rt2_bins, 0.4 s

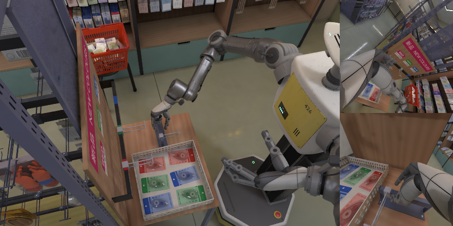R 598 -266 108, 5 49 -87, 100 -2 4, 18, tips 15 26 134, 17 75 136, 7 47 80, -10 43 72. L 457 182 672, 22 -96 -19, -88 -28 38, 104, tips 9 10 133, 25 -112 135, 6 -113 135, -11 -113 131. Camera 712 420 1252, -13 -55 -82, -97 24 0

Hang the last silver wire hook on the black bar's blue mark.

0 130 138 110 128 127 127 210 128 128 128 128 128 128 128 128 128 128 128 128 128 128 128 128 128 128 0 128 128 128 128 128 128 128 128 128 128 128 128
